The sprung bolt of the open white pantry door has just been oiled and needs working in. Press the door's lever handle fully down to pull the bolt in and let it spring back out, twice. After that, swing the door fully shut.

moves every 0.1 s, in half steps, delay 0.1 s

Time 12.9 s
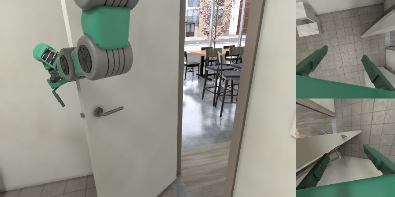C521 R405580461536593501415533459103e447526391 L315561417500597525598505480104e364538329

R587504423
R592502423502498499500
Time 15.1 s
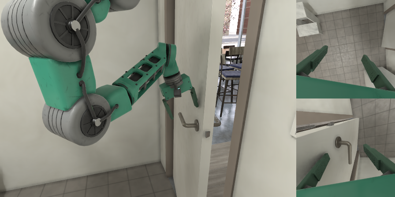C521 R537581420532594515408534482104e462541337 L315562417500597525598505481104e364537329

R585500522504508500500
R578498522504506500500
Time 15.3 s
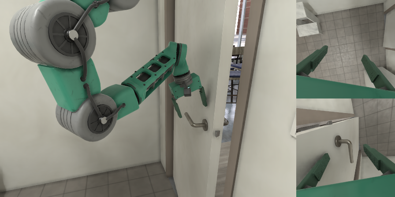C521 R546581422532594515407534485104e465543343 L315562417500597525598505481104e364537329

R569498519504506502500
R562498519503506501500
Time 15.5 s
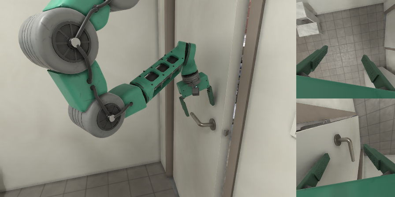C521 R553581424531594516407534487104e469544349 L315562417500597525598505481104e364537329

R555500519503504501500
R550498517503504501500
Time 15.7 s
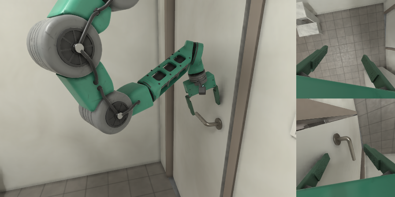C521 R559581426531594516406533489104e472545353 L315562417500597525598505481104e364537329

R543498514
R536498514502504499500
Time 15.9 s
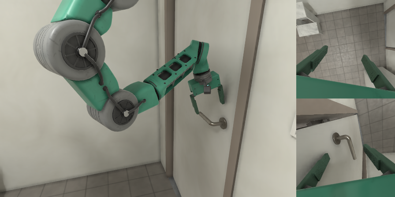C521 R563581427531594516406533490103e476545356 L315562417500597525598505481104e364537329

R533498513
R531498514503502501500
